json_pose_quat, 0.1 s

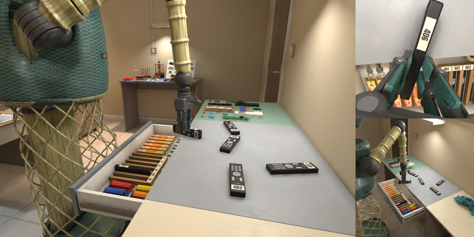R 584 -21 849, 0 0 -100, -52 -86 -1, 20. Base. Camera 659 -1016 1214, -10 94 -31, 99 10 -1
{"arm": {"position": [0.584, -0.021, 0.849], "rotation": [0.002, -0.963, 0.268, -0.002], "gripper": 0.020}, "base": [0.000, 0.000, 0.000]}

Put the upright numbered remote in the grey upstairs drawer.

{"arm": {"position": [0.582, -0.023, 0.857], "rotation": [0.002, -0.964, 0.266, -0.002], "gripper": 0.010}}
